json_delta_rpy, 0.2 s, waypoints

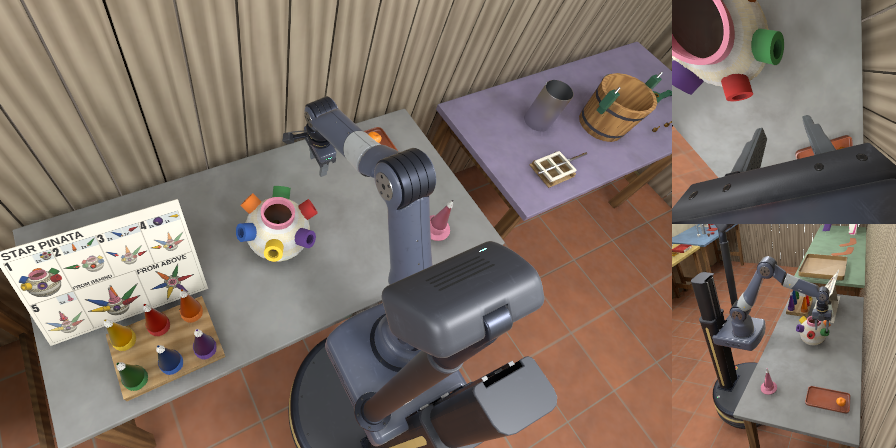R 586 1 241, 6 -9 -99, 100 -1 6, 54. Base. Camera -103 433 1275, 41 -32 -86, -45 -89 12

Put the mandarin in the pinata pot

{"arm": {"position": {"x": 25.4, "y": -58.5, "z": -11.5}, "rotation": {"roll": -3.1, "pitch": -1.0, "yaw": 9.5}}, "base": {"forward": 0.1, "left": 0.1, "turn_left": 0.0}}
